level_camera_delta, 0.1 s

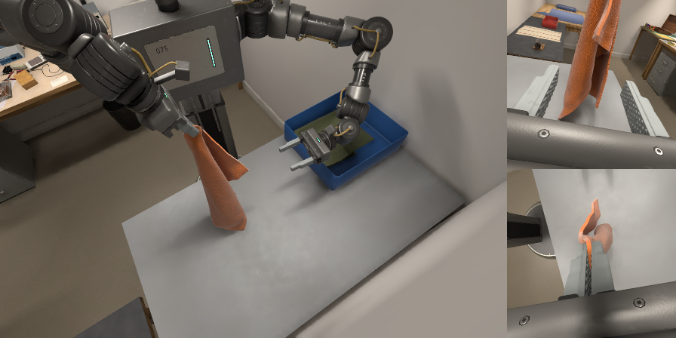R -176 419 373, 32 93 19, 51 0 -86, 3. L 51 681 461, -92 6 -39, -39 0 92, 70. Camera 996, -8 85 53, 100 9 0

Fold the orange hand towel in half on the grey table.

R500500500500500500497 L479491483500504499500
